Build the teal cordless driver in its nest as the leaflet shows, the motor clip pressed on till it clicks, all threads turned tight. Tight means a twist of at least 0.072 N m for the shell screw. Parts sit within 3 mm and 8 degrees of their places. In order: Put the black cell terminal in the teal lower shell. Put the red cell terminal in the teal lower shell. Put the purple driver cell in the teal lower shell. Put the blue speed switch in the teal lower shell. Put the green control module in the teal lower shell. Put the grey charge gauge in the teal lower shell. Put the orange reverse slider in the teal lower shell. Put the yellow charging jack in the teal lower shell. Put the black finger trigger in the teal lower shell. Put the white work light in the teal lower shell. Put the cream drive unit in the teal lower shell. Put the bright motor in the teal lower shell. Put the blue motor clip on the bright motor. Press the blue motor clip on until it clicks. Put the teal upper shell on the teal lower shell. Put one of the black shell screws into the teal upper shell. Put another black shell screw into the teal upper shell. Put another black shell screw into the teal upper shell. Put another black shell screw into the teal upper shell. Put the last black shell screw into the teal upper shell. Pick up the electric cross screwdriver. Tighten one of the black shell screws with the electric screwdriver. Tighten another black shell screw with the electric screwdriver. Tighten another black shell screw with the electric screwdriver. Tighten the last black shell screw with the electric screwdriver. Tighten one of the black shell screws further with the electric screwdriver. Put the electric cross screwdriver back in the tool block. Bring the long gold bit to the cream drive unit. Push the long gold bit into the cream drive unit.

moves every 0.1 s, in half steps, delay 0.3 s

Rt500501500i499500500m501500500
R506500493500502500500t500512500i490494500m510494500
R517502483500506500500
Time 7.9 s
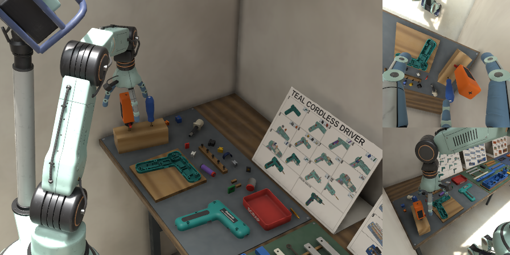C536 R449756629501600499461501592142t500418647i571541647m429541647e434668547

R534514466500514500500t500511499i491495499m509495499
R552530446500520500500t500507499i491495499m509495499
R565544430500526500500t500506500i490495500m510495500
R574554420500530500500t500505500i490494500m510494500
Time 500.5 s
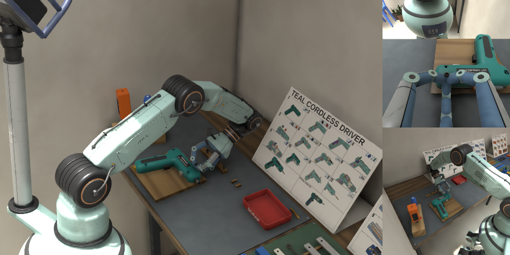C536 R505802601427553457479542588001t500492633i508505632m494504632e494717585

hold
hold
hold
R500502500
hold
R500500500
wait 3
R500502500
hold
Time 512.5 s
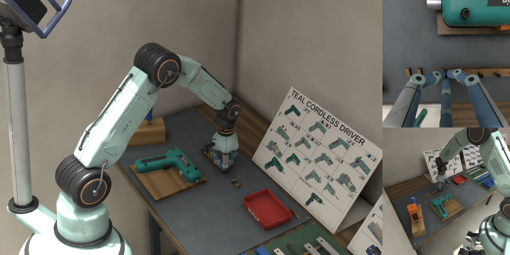C536 R529806609500600500499500600005t500489646i509505648m490506648e478684572

R500496500
R500490500
R500486500
R499482498
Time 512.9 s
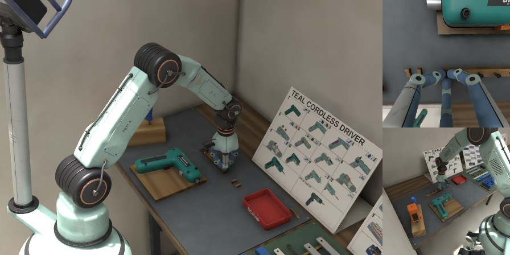C536 R529806609499600500499500600005t500490646i510505647m491506647e478684572

R492478497
R480476493
R455472483
R430466473
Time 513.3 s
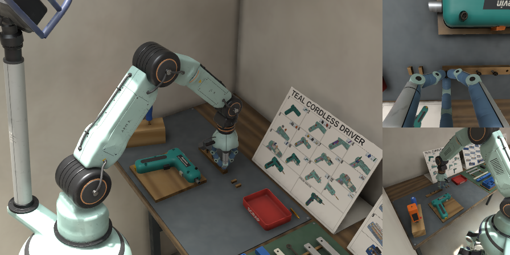C536 R529803609500600500499500600005t500490646i510505647m491506647e477682571

R410464466
R402468462
R412478465
R429488471
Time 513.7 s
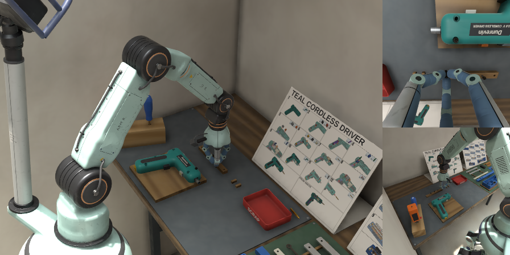C536 R520797606500600500499500600005t500490646i510505647m491506647e469675567

R452500482
R477510491
R492510497
R497504499
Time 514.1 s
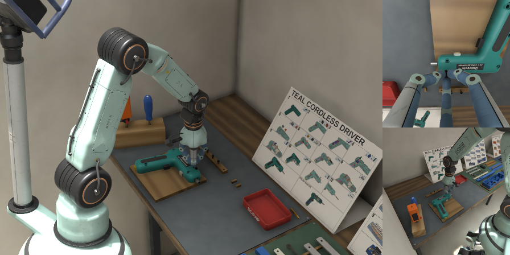C536 R501792599500600500499500600005t500490646i510505647m491506647e456665559

hold
hold
R503504501
R503506501
